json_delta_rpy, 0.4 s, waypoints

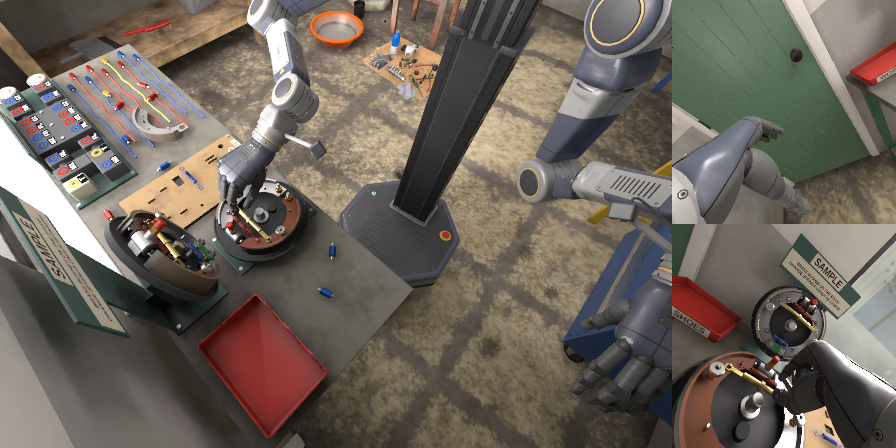R 530 -213 85, 37 -6 -93, 92 -13 37, 4, tips 15 33 125, 16 60 126, 6 43 74, -10 40 66, -22 39 60. L 443 404 164, 29 0 -96, -96 0 -29, 96, tips 15 12 123, 21 -106 124, 4 -106 125, -13 -107 122, -28 -104 102. Base. Camera 700 138 640, -40 -27 -88, -59 81 2

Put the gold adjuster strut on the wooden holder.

{"right": {"position": {"x": -0.6, "y": 3.2, "z": -21.3}, "rotation": {"roll": 0.0, "pitch": 0.0, "yaw": 0.1}, "thumb": {"thumb_x": -0.1, "thumb_y": 0.6, "thumb_z": -0.5}, "index": {"index_x": -0.1, "index_y": 0.4, "index_z": 0.1}, "middle": {"middle_x": -0.1, "middle_y": -0.1, "middle_z": 0.0}, "ring": {"ring_x": -0.1, "ring_y": -0.1, "ring_z": -0.2}, "little": {"little_x": 0.2, "little_y": -0.1, "little_z": 0.0}}, "left": {"position": {"x": -0.2, "y": -0.1, "z": 0.1}}}
